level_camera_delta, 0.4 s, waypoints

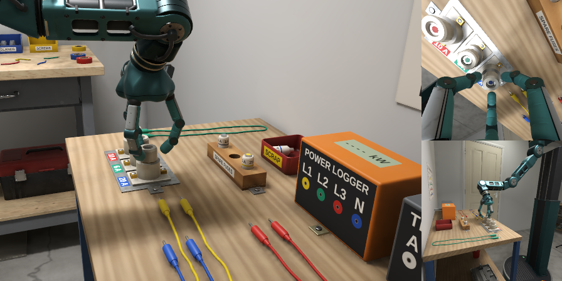R -106 280 695, 1 100 0, 66 -1 -76, 43, tips 0 -30 152, 25 15 152, -26 15 153. Base. Camera 347, 1 36 93, 100 -3 0

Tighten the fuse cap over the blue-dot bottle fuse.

R500500502500394500500t500499500i500500500m500500500
